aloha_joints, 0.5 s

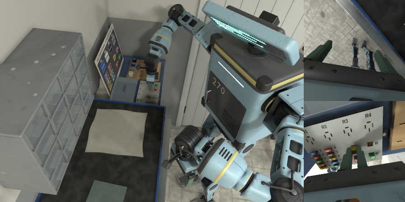R joints 55 91 -87 121 68 -57 66, 238 -456 44, -1 1 -100, -50 -87 0, 13. L joints 94 46 -84 111 90 -94 64, 415 208 251, 0 0 -100, 0 -100 0, 110. Torso joints 518. Base. Camera 727 544 1098, -31 -61 -73, -91 41 5
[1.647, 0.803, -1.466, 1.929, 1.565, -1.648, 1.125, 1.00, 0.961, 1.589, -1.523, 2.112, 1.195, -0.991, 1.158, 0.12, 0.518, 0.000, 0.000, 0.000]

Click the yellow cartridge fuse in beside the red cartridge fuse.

[1.648, 0.800, -1.466, 1.926, 1.565, -1.650, 1.126, 1.00, 0.942, 1.562, -1.535, 2.080, 1.176, -0.963, 1.164, 0.00, 0.518, 0.000, 0.000, 0.000]
